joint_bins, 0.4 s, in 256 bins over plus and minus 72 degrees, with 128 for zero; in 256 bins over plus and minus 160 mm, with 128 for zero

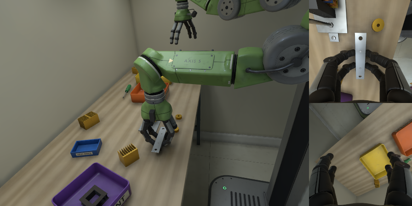R joints 35 -20 88 48 111 158 19, 409 -430 229, 0 0 -100, 55 84 0, 126, tips 18 -74 147, 18 74 147, -18 74 147, -18 -74 147. L joints -5 -43 72 61 36 -110 43, 387 169 29, 0 0 -100, -100 -4 0, 19, tips 19 17 145, 18 -18 146, -18 -18 146, -18 18 145. Torso joints 779. Base. Camera 212 621 435, 32 -81 -49, -95 -31 -11

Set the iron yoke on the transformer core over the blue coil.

128 128 128 128 128 128 128 255 128 128 128 128 128 128 128 128 128 128 128 128 121 124 150 125 141 105 147 10 128 128 128 128 128 128 128 128 128 128 128 128 128 128 128 128
